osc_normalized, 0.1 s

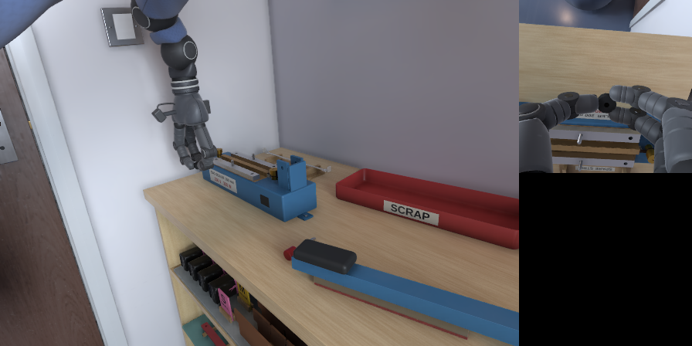R 616 140 80, 1 0 -100, 5 100 0, 12, tips 0 -20 158, 15 14 160, -15 15 160. Camera 263 -570 339, 56 75 -35, 77 -62 -10

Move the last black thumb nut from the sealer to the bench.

[-0.010, 0.005, -0.109, 0.000, 0.000, 0.000, 1.00, 0.000, 0.000, 0.000, 0.000, 0.000, 0.000, 0.000, 0.000, 0.000]
